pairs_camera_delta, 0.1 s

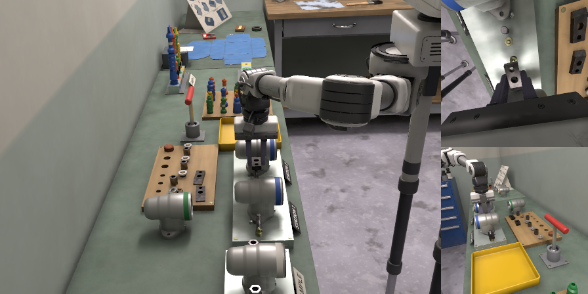R 96 35 1334, 5 88 47, -100 3 5, 25. Base. Camera 746, -5 -88 -46

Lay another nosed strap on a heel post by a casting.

position x=-1 y=+2 z=+1 rotation rx=+0.0 ry=+0.1 rz=+0.1 grip=-25 | base forward=+0 left=+0 turn_left=+0.0
